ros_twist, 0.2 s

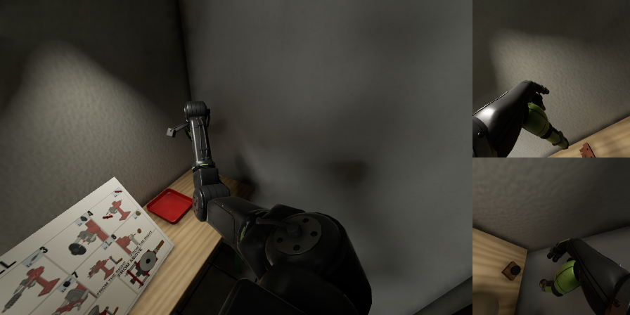R 559 -602 215, -7 -33 -94, 94 -35 5, 47, tips 15 16 125, 24 78 125, 6 78 125, -10 40 66, -21 39 60. L 533 333 343, 46 1 -89, -89 -1 -46, 72, tips 15 13 123, 15 -106 124, 6 -43 74, -10 -40 66, -22 -39 59. Base. Head -60 34. Camera 67 -77 613, 41 -72 -56, -87 -50 0

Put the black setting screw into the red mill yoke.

right_twist: {linear: {x: 0.010, y: -0.036, z: -0.218}, angular: {x: 0.75, y: -0.23, z: -0.32}}
right_gripper: {position: 0.047}
right_thumb: {thumb_x: 0.000, thumb_y: 0.000, thumb_z: 0.000}
right_index: {index_x: 0.000, index_y: 0.000, index_z: 0.000}
right_middle: {middle_x: 0.000, middle_y: 0.000, middle_z: 0.000}
right_ring: {ring_x: 0.000, ring_y: 0.000, ring_z: 0.000}
right_little: {little_x: 0.000, little_y: 0.000, little_z: 0.000}
left_twist: {linear: {x: 0.000, y: 0.000, z: 0.000}, angular: {x: 0.00, y: 0.00, z: 0.00}}
left_gripper: {position: 0.072}
left_thumb: {thumb_x: 0.000, thumb_y: 0.000, thumb_z: 0.000}
left_index: {index_x: 0.000, index_y: 0.000, index_z: 0.000}
left_middle: {middle_x: 0.000, middle_y: 0.000, middle_z: 0.000}
left_ring: {ring_x: 0.000, ring_y: 0.000, ring_z: 0.000}
left_little: {little_x: 0.000, little_y: 0.000, little_z: 0.000}
cmd_vel: {linear: {x: 0.000, y: 0.000}, angular: {z: 0.00}}
head: {pan: 0.00, tilt: 0.00}
